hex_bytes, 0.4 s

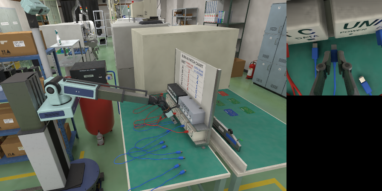R 230 820 1164, 50 87 4, 9 0 -100, 14. Base. Camera 861, -2 44 90, 100 4 0

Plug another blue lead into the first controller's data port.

7BF43D57D8308027ADFFD800800800
